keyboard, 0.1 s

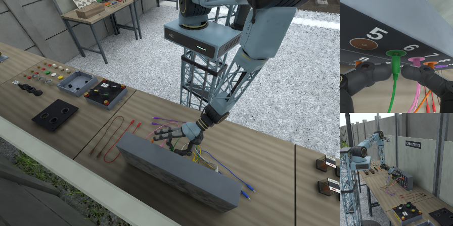R -8 696 324, -74 55 -39, -68 -63 39, 13, tips 0 -19 158, 30 109 169, 0 17 161, -30 110 169. Camera 855, -2 78 62, 100 3 0

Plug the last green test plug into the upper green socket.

> w1 x1 index 0 5 -3 ring 0 0 -1
